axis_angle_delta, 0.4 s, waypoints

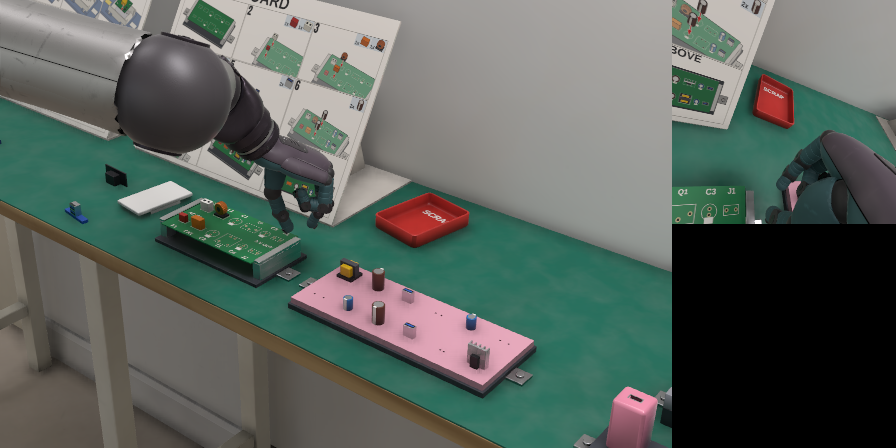R 483 276 72, 1 1 -100, 94 33 1, 8, tips 15 30 124, 16 63 126, 6 44 74, -10 40 66, -21 39 59. Camera 523 -934 726, 0 88 -48, 100 0 0

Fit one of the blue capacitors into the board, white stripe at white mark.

position: 9.1 -7.3 0.0; rotation: -0.02 -0.01 -1.00 29.7; gripper: 0.9; thumb: 0.0 0.0 0.0; index: 0.0 0.1 0.0; middle: 0.0 0.0 0.0; ring: 0.0 0.0 0.0; little: 0.1 0.0 0.0
